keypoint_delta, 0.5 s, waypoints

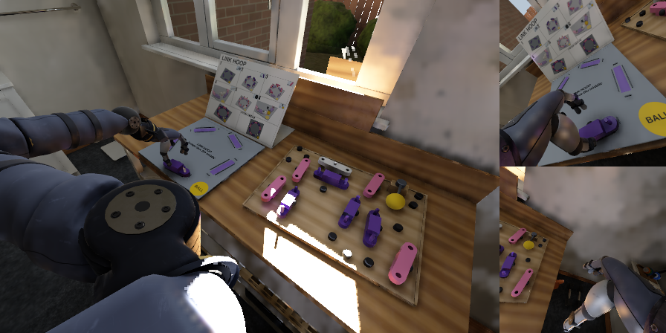R 427 221 90, 0 100 0, 83 0 56, 96, tips 15 -12 123, 21 106 124, 4 106 125, -13 107 122, -28 104 102. L -258 480 562, 1 100 0, -48 1 -88, 56, tips 15 -11 125, 25 -82 126, 7 -82 125, -10 -41 59, -22 -41 53. Head 56 43. Camera 1282, 0 68 73, 100 0 0

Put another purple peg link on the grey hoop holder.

R501500500 L686456541529499482470500514t500503500i500496500m500496500r500501506l501502506 E499500
